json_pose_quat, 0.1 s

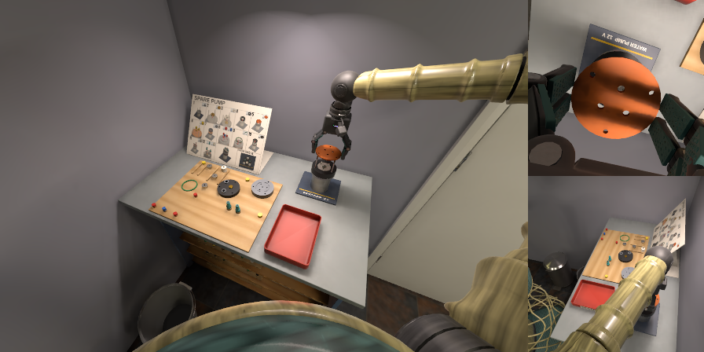R 674 -393 1079, 0 0 -100, 57 82 0, 94. Base. Head -13 43. Camera 131 -20 1522, 71 -16 -68, -23 -97 0
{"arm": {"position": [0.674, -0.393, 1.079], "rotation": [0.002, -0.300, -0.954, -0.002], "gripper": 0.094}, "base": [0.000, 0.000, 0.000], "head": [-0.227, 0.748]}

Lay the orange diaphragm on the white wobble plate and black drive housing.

{"arm": {"position": [0.673, -0.393, 1.075], "rotation": [0.000, -0.300, -0.954, 0.000], "gripper": 0.093}}
